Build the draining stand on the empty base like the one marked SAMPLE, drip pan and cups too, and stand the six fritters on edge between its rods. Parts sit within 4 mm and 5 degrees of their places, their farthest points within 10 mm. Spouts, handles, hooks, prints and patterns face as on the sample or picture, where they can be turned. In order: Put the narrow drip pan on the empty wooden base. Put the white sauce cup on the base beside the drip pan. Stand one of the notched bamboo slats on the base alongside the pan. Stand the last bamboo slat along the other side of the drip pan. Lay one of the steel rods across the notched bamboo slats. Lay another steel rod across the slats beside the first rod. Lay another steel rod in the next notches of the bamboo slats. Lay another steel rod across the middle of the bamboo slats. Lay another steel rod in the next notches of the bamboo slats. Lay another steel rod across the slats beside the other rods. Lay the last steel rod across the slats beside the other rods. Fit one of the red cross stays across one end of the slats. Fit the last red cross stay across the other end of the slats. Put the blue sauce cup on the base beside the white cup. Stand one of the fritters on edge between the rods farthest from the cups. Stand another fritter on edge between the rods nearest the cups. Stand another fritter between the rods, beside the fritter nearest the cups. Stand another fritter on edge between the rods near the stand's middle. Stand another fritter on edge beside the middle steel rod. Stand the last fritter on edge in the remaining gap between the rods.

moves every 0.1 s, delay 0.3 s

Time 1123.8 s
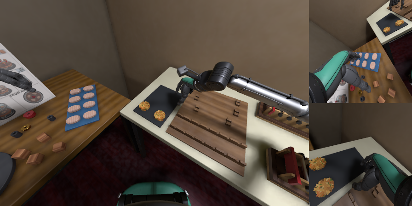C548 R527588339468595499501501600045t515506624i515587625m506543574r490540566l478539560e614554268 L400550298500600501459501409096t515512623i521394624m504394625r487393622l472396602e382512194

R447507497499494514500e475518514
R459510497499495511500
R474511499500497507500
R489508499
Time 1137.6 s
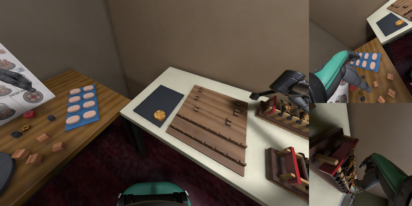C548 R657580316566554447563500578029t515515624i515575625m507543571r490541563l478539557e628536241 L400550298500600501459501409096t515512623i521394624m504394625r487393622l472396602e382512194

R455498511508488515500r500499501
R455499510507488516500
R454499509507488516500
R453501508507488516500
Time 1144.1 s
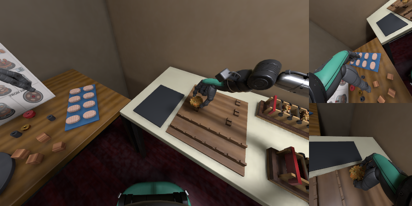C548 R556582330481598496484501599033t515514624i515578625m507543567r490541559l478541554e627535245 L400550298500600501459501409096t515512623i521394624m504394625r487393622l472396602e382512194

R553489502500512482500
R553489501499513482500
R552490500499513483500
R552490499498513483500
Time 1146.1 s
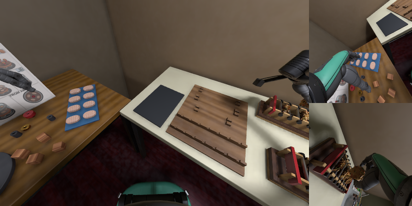C548 R655575319561560448564501577033t514514624i515578625m507544566r490542559l478541554e628535243 L400550298500600501459501409096t515512623i521394624m504394625r487393622l472396602e382512193

R499501500
hold
hold
R499501501499500498500
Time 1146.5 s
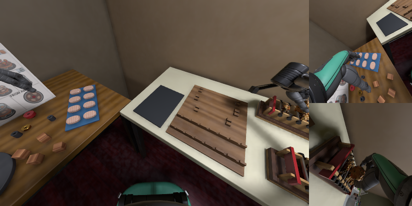C547 R655579319561560449564501577033t514514624i515578625m507544566r490542559l478541554e628536243 L400551298500600501459501409096t515512623i521394624m504394625r487393622l472396602e382512194

R498503501498500497500
R497505501497500496500
R498505501496500496500
R498505501496501496500
R499507501497501497500
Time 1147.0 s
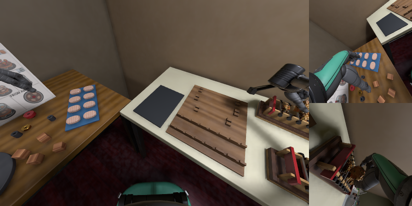C547 R654580320563557447564500577033t514514624i515578625m507544566r490542559l478541554e627537245 L400551298500600501459501409096t515512623i521394624m504394625r487393622l472396602e382512194

R499509501498500498500
R500511500
R500511500
R500510500
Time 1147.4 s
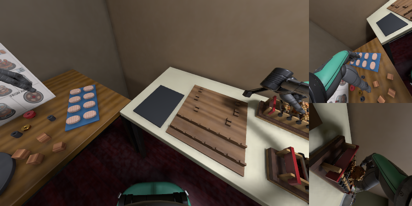C548 R654583320565552444565501576033t514514624i515578625m507544566r490542559l478541554e627538247 L400551298500600501459501409096t515512623i521394624m504394625r487393622l472396602e382512194

R500507500t502506500
hold
hold
R499499500
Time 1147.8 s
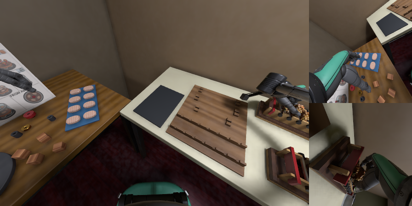C548 R654587320565551444564501577033t514514624i515578625m507544566r490542559l478541554e626539248 L400550298500600501459501409096t515512623i521394624m504394625r487393622l472396602e382512194

Rt499506499
Rt499503500i500497500
Rt500499500i500499500
Ri500501500
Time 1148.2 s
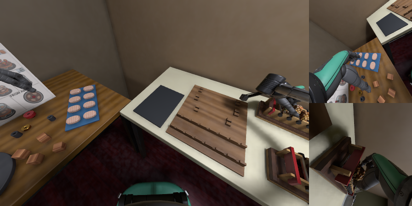C547 R654587320565551444564501577033t516514625i515578625m507544566r490542559l478541554e626539248 L400550298500600501459501409096t515512623i521394624m504394625r487393622l472396602e382512194

Rt501499500i500502500
Rt500498500i500503500
Rt500497500i500503500
Rt500497500i500503500
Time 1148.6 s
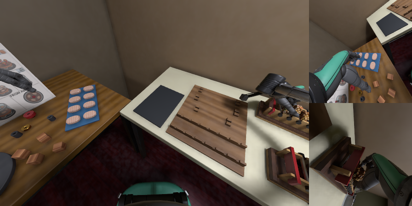C548 R654587320565551444564501577035t516512625i515580625m507544566r490542559l478541554e626539248 L400551298500600501459501409096t515512623i521394624m504394625r487393622l472396602e382512194

Rm500499504r500500502l500499502
Rm500499505l501498503
Ri500501500m500500506
Rm500500504r500500502l501499503
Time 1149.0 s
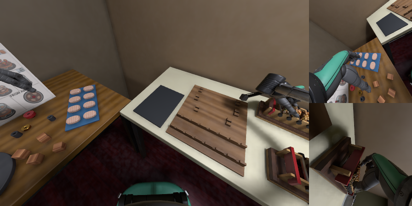C548 R654587320565551444564501577040t515509625i515583625m507544566r490542559l478541554e626539248 L400551298500600501459501409096t515512623i521394624m504394625r487393622l472396602e382512194

Rt499500500m500500503l500500502
Rr500500502
Rr500500502l500500501
Rl500500501
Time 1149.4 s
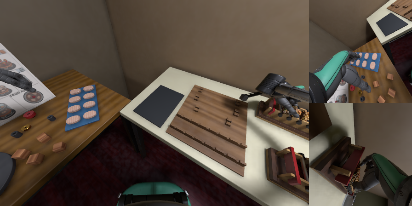C548 R654587320565551444564501577040t515509625i515584625m507543574r490541562l479539558e626539248 L400551298500600501459501409096t515512623i521394624m504394625r487393622l472396602e382512194

Rt500502500i500497500r500499503l500500501
Rt500507500i500491500
Rt500511500i500489500
Rt500510500i500495500
Rt500503500i500496500
Rt500503500
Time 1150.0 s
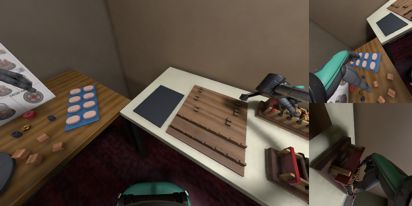C548 R654587320565551444564501577034t515513625i515578625m507543574r490540566l478539559e626539248 L400551298500600501459501409096t515512623i521394624m504394625r487393622l472396602e382512194

Rt501501500i501496500r500500499
Rt501502500m500500498r500500498l500501499
Rt500501500i500500501m499500500r499500500l501500500
Ri500501500
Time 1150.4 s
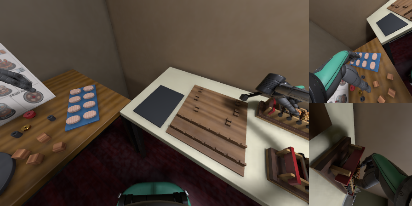C548 R654587320565551444564501577024t515519625i515573625m507543574r490540566l478539559e626539248 L400551298500600501459501409096t515512623i521394624m504394625r487393622l472396602e382512194

Rt500502500r500500501l500500501
Rm500500501
hold
hold
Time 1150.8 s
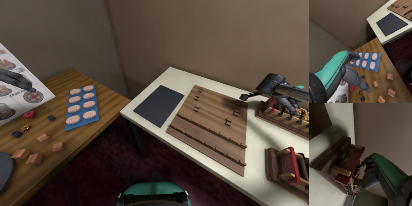C547 R654587320565551444564501577023t515520625i515573626m506543574r490540566l479539559e626539248 L400551298500600501459501409096t515512623i521394624m504394625r487393622l472396602e382512194

R500499500t500494499i499505500
R500497500t500487499i499511500
R501487500t501482499i500515500
R502477500501500501500t500482500i500517500
R506470499505500505500t500483500i500517500
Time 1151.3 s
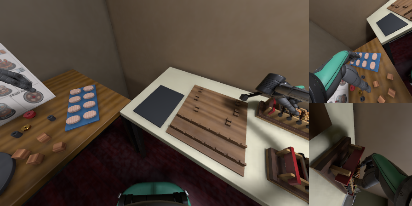C547 R654587320565551444564501577024t515520625i515574625m506543574r490540566l478539560e626539248 L400551298500600501459501409096t515512623i521394624m504394625r487393622l472396602e382512194

R511470498509500510500t500484499i500517498
R516473498512500514500
R518479498513500515500
R519482498513500515500
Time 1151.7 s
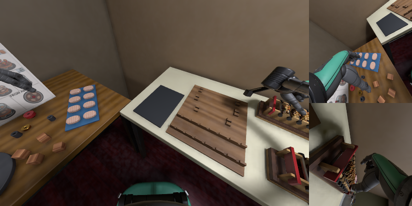C548 R655578320563556447564500577060t515496624i515598626m506543574r490540566l478539560e628536244 L400551298500600501459501409096t515512623i521394624m504394625r487393622l472396602e382512194

R518482498513500515500
R518482498513500516500
R519482498514500516500
R519483497514500516500
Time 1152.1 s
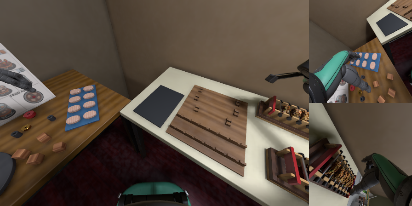C547 R662570320549576458564500577071t515488623i515603624m506543574r490540566l478539560e629532235 L400551298500600501459501409096t515512623i521394624m504394625r487393622l472396602e382512194

R519483497513500515500
R518483497513500515500
R519483498513500515500e501502493
R518483498513500515500
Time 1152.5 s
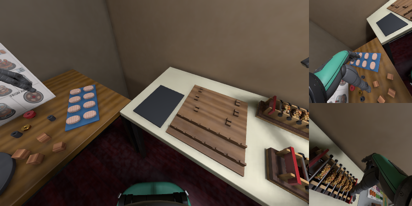C547 R667565320533590472564500577071t515488623i515603624m506543574r490540566l478539560e629530230 L400551298500600501459501409096t515512623i521394624m504394625r487393622l472396602e382512194

R518484498513500515500
R515487498511500512500
R511491498508500508500
R505496499504500504500
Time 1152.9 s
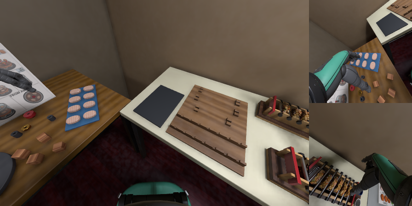C548 R674558319513598489564500577071t515488623i515603624m506543574r490540566l478539560e629530227 L400550298500600501459501409096t515512623i521394624m504394625r487393622l472396602e382512194

hold
hold
hold
hold
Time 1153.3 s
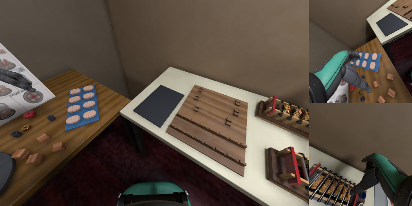C548 R678555319500600500564500577071t515488623i515603624m506543574r490540566l478539560e629530226 L400550298500600501459501409096t515512623i521394624m504394625r487393622l472396602e382512194

hold
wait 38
R491508499t500507502i500498501
R482518498t500512501i500492501
R470529497t500515501i500488501
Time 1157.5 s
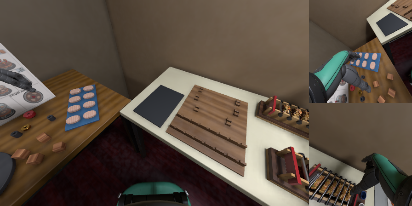C548 R678555319500600500564500576071t515488623i515603624m506543574r490540566l478539560e629530226 L400550298500600501459501409096t515512623i521394624m504394625r487393622l472396602e382512194

R463536496499499500500t500511500i500488500
R459540496t500510500i500490500
R461540496t500510500i500490500
R471535497t500506500i500496500e498501489
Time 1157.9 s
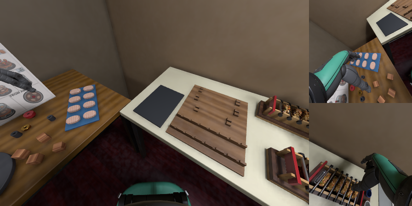C548 R668565318501600500564500577050t515503625i515591626m506543574r490540566l478539560e629530219 L400550298500600501459501409096t515512623i521394624m504394625r487393622l472396602e382512194

R484527498500500501500t500504500i500497500e499503494
R494515500t499500500
R499505500t500501500i500497500m500500498r500500499l501500499
Rt500502500m500501500r500500501l501500500
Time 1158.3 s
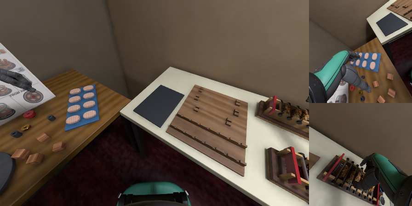C548 R656579317501600499564500577038t515511625i515583626m506543574r490540566l478539560e628530213 L400550298500600501459501409096t515512623i521394624m504394625r487393622l472396602e383512194

Rm500500499r500500499l500500499
Rt500501500m500500501r500500501l500500501
Rt500502500i500497500r500500499l500500499
Rt500501500i500500499r500500501l500500501
R500503500
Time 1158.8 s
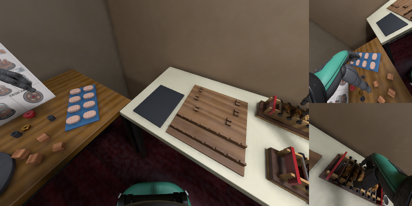C548 R656580317500600499564501577035t515513625i515581626m506544573r490540565l479539559e628530213 L400550298500600501459501409096t515512623i521394624m504394625r487393622l472396602e382512194

R500509501t500499500i500501500
R500513501
R500514500
R500510499
hold
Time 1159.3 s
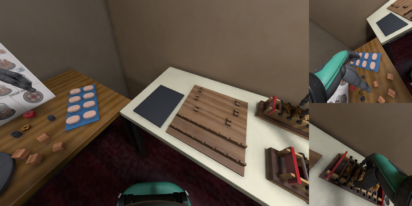C548 R656583317500600499564501577034t515513625i515580625m506544574r490540566l478539560e628530214 L400550298500600501459501409096t515512623i521394624m504394625r487393622l472396602e382512194

hold
hold
Rt500505500i500495500
hold
Rt500505500i500495500
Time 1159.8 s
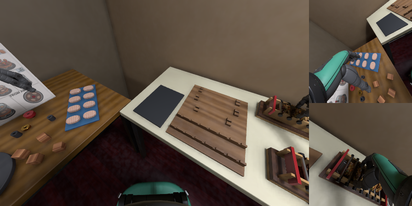C548 R656586317500600499564501577034t515513625i515580625m506544574r490540566l478539560e628530214 L400550298500600501459501409096t515512623i521394624m504394625r487393622l472396602e382512194

Rt500505500i500495500
Rt500504500i500495500
Rt500505500
Rt500502499m500500499r500500499l500500499
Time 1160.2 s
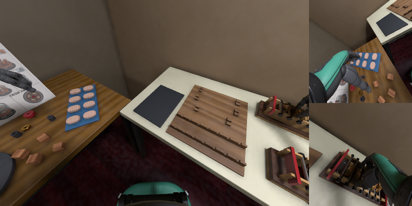C548 R656586317500600499564501577027t515518625i515574626m506543574r490540566l478539560e628530214 L400550298500600501459501409096t515512623i521394624m504394625r487393622l472396602e382512194

Rm500500498r500500498l501500498
Rt500502499i500495499m500500497r500500497l501500497
Ri500496499
Rt500502500
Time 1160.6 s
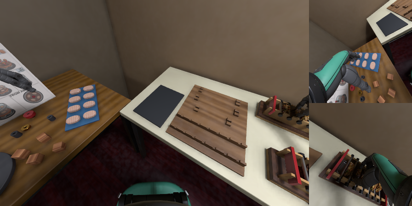C548 R656586317500600499564500577022t515521624i515572626m506543573r490540565l478539559e628530214 L400550298500600501459501409096t515512623i521394624m504394625r487393622l472396602e382512194

Rm500500499
Rr500501499
hold
R500500501
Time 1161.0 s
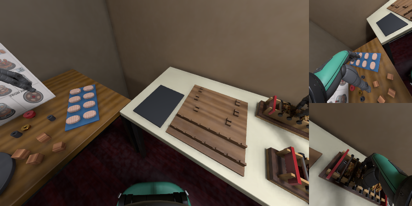C548 R656586317500600499564500577020t515522624i515570625m506543571r490540563l479539557e628530214 L400550298500600501459501409096t515512623i521394624m504394625r487393622l472396602e382512194

R501500502
R502500503l500501499
hold
hold
R501501501
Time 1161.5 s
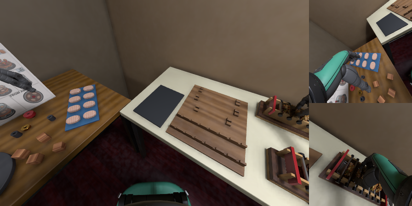C548 R656586317500600499564501577020t515522624i515570625m506543570r490541563l479539557e628530214 L400550298500600501459501409096t515512623i521394624m504394625r487393622l472396602e382512194

hold
hold
R500500500
Rt500501500i500499500
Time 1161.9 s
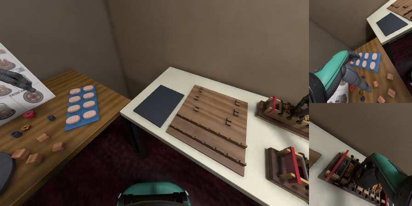C548 R656586318500600499564501577019t515522624i515569625m506543570r490541562l479540556e628530215 L400550298500600501459501409096t515512623i521394624m504394625r487393622l472396602e383512194

Rt500499500i500501500
hold
Rt500498500i500502500
Rt500497500i500503500
Rt500497500i500503500
Rt500496500i500503500
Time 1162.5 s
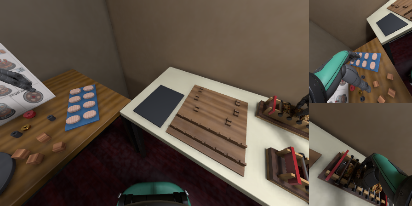C548 R656586318500600499564501577021t515521624i515570625m506543570r490541562l479540556e628530215 L400550298500600501459501409096t515512623i521394624m504394625r487393622l472396602e382512194

Rt500496500
hold
Rt500499500
Rt500501500i500502500m500500502r500500501l500500501
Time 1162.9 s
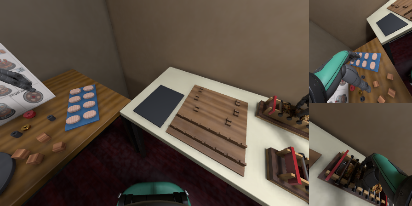C548 R656586318500600499564501577026t515518624i515574625m506543570r490541562l479540556e628530215 L400550298500600501459501409096t515512623i521394624m504394625r487393622l472396602e382512194

Rr500500502l500500502
Ri500502500m500500503l500499502
Rr500500502
Rt500499500l500500501
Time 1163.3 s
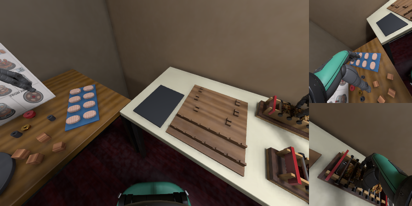C548 R656586318500600499564501577028t515517624i515576625m506543572r490541563l479540557e628530215 L400550298500600501459501409096t515512623i521394624m504394625r487393622l472396602e382512194

Ri500501500m500500501r500499501l500500501
hold
Rr500499501
hold
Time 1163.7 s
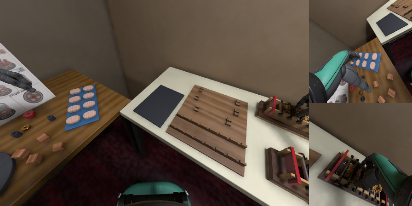C548 R656586318500600499564501577029t515517624i515577625m506543574r491541565l479539559e628530215 L400550298500600501459501409096t515512623i521394624m504394625r487393622l472396602e382512194

hold
hold
R500499500t500497500i500503500
R500497500
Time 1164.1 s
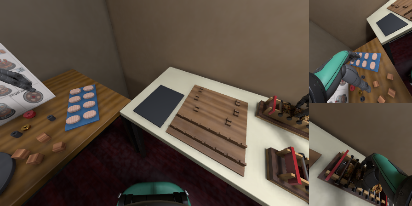C548 R656586318500600499564501577030t515516624i515577625m506543574r491540566l478539559e628530215 L400550298500600501459501409096t515512623i521394624m504394625r487393622l472396602e382512194

R500490500
R501483499
R508479494
R516480488
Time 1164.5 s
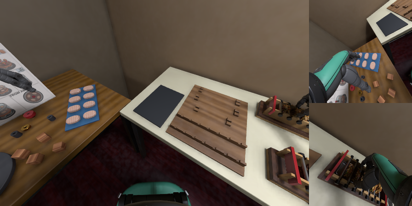C548 R656584318500600499564501577033t515514624i515580625m506543574r491540566l478539559e628530215 L400550298500600501459501409096t515512623i521394624m504394625r487393622l472396602e382512194

R525487481
R529496478
R523506483
R513511491
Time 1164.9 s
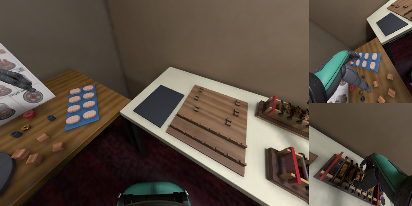C548 R662577314500600499564500577034t515513624i515580625m506543574r491540566l478539559e628530212 L400550298500600501459501409096t515512623i521394624m504394625r487393622l472396602e383512194

R504509497
R501504499
hold
hold
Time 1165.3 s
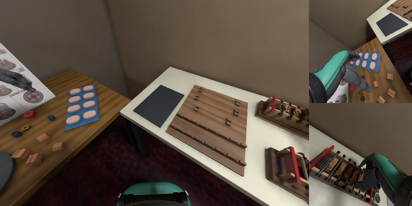C548 R668580309500600499564501577034t515513624i515580625m506543574r491540566l478539559e627529210 L400550298500600501459501409096t515512623i521394624m504394625r487393622l472396602e382512194

R500506500
R500512500
R500515500e500503500
R500512500e500503500
R500506501e500503500
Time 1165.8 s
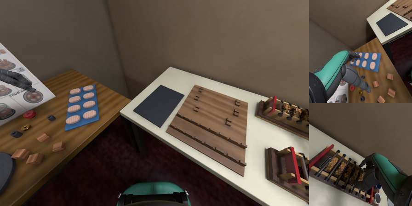C548 R668581309500600499564500577034t515513624i515580625m506543574r491540566l478539559e627529209 L400550298500600501459501409096t515512623i521394624m504394625r487393622l472396602e382512194

R500502500
hold
hold
Rt500506500i500495500
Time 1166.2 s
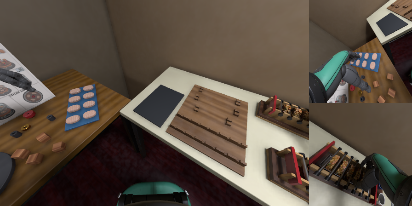C548 R668586309500600499564501577034t515513624i515580625m506543574r491540566l478539559e627530209 L400550298500600501459501409096t515512623i521394624m504394625r487393622l472396602e382512193

hold
hold
Rt500504500i500496500
Ri500496500
Rt500503500
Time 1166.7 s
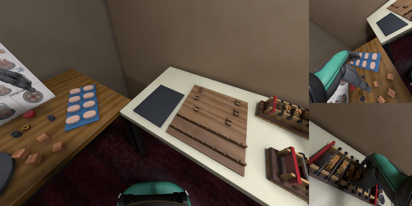C548 R668586309500600499564501577027t515518624i515576625m506543574r491540566l478539559e627530209 L400550298500600501459501409096t515512623i521394624m504394625r487393622l472396602e382512194

Rt500501500i500499500
Rt500501500i500498500m500500498r499501498l500500499
Rt500501500l500500498
Rm500500497r500500498
